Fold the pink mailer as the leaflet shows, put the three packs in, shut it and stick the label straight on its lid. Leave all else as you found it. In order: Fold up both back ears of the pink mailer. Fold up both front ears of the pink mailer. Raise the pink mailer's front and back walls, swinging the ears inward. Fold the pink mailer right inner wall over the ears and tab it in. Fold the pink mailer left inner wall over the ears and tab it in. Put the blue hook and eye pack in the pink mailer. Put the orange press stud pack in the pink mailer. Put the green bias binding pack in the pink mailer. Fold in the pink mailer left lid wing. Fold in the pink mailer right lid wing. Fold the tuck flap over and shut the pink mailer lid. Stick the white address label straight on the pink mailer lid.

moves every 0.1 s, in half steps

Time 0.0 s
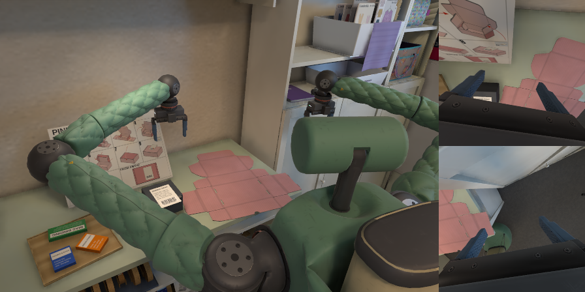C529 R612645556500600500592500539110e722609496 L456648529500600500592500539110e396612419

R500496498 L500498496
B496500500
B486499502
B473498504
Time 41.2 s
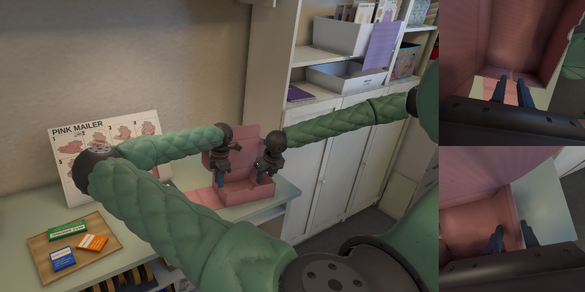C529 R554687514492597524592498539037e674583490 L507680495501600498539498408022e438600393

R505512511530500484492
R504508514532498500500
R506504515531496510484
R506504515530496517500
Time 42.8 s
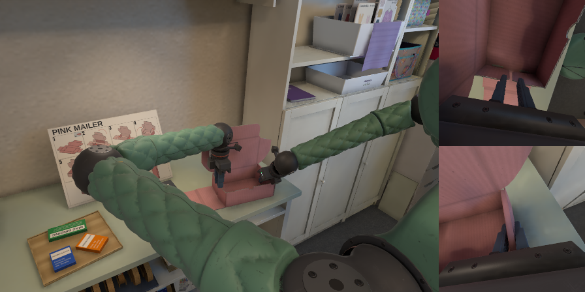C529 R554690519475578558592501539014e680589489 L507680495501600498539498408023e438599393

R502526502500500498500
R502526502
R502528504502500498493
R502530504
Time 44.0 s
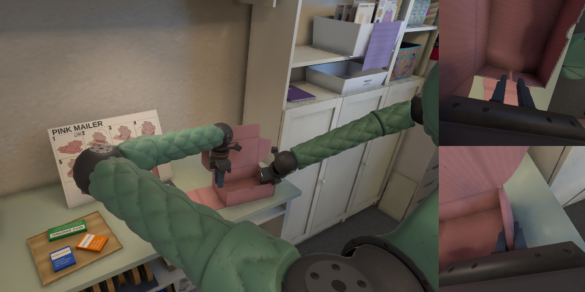C529 R554691519476579556592501538010e679589489 L507680495501600498539498408023e439600393

hold
R498532502506500501510
R498536502506500501503
R498534504
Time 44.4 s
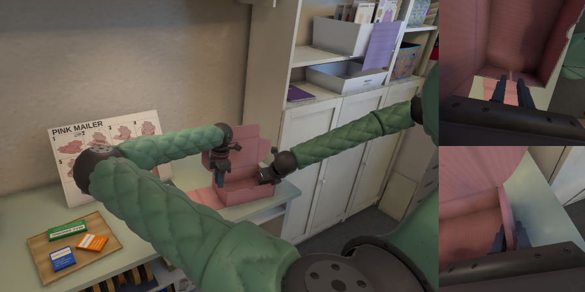C529 R554692519476580555592501539020e679589489 L507680495501600498539498408023e439600393

hold
hold
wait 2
R499528506
R499524506512500503495
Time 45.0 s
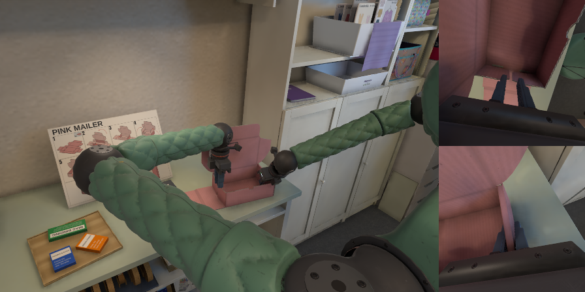C529 R554692519476581554592501539013e679589489 L507680495501600498539498408023e439600393

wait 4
R496524504510500503497
hold
hold
R498528504510500503503
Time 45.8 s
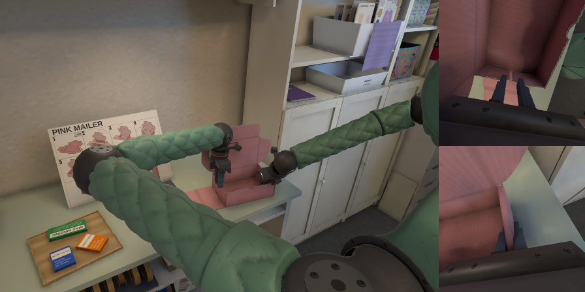C529 R554692519476581554592501539010e679588489 L507680495501600498539498408023e439600393

R498530504
R499532506
hold
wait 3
R499520506
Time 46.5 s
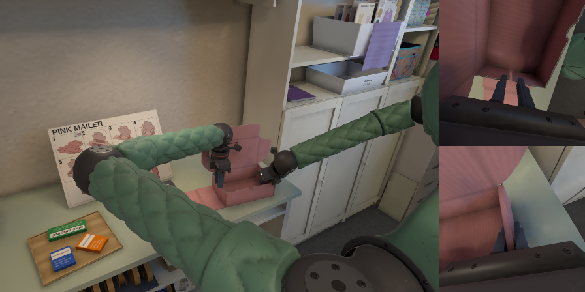C529 R554692519476581554592501539013e679589489 L507680495501600498539498408023e439600393

R499510506e488518501
R499508506
R496512504510500503495
R498520504
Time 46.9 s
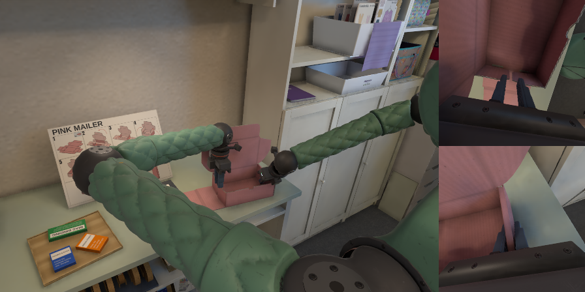C529 R554691519476580555592501539013e679588489 L507680495501600498539497408023e439600393

R498528504
hold
hold
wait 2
R498532504506500501503
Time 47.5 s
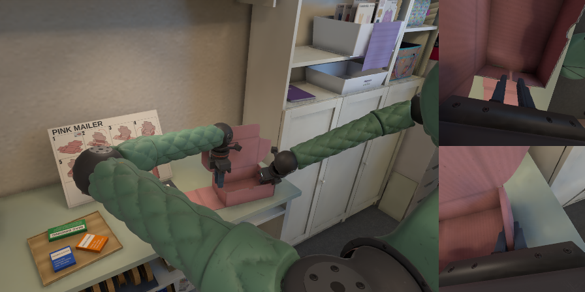C529 R554691519476580556592501539010e679588489 L507680495501600498539498408023e439600393

R498534504
R498536504
hold
R499532506510502503500
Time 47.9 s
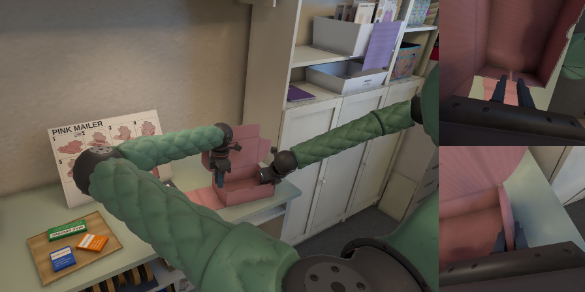C529 R554692519476581554592501539013e679588489 L507680495501600498539498408023e439600393

R499530506
hold
hold
R499526506 L500512498498500498503
R499520506512502503487 L500512500
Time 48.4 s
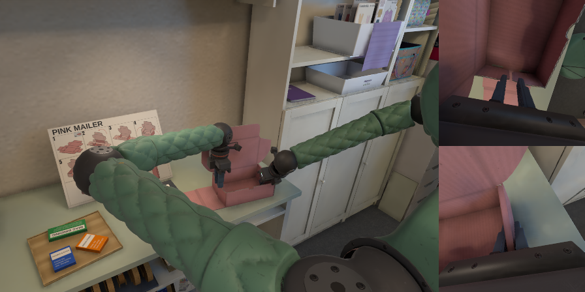C529 R554692519476581554592501539013e679589489 L507680495501600497539497408023e439600393

L500512500500500500500
hold
hold
R496522504510500503500
hold
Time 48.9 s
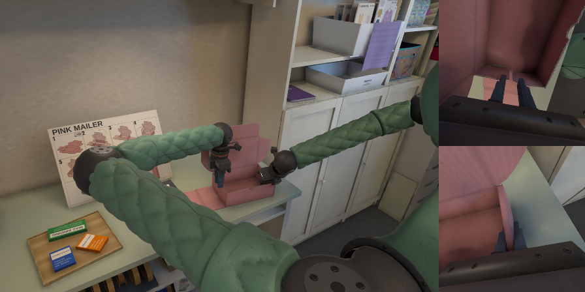C529 R554692519477581555592500539009e679589489 L507680495501600497539497408025e439600393

hold
hold
R496528504511500505510
R496534504511500505504
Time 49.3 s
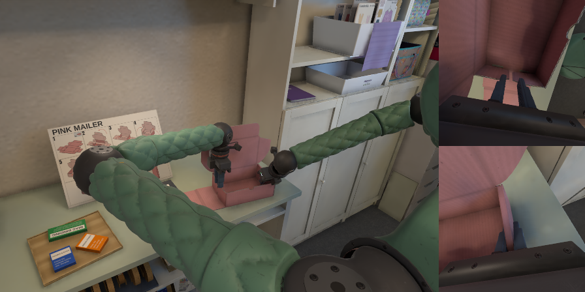C529 R554692519477581555592500539015e679589489 L507680495501600497539497408025e439600393

R496536504
Re488530503
hold
hold
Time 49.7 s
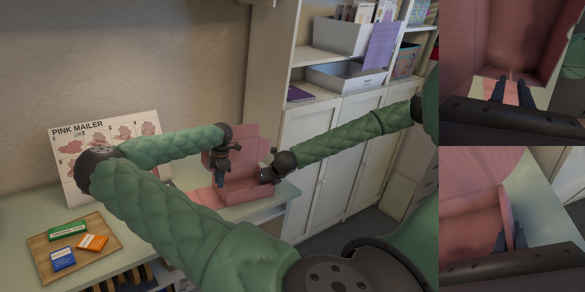C529 R554692519476581554592501539012e678588490 L507680495501600497539497408025e439600393

hold
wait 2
R499520506 L498490498
R497506508512500503500 L494468497500494500508
R497494508 L485462494500480500500
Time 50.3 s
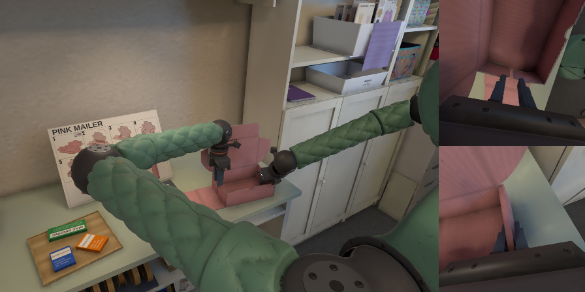C529 R554691519476580554592500540012e679588489 L506677495501600497542497409026e438599393

R497486510 L476468487500470500513
R499488506508500503500 L470482481502464500500e486496484
R500490498506500503495 L472490481502464498506e488500485
L472494485500464498500e490504487
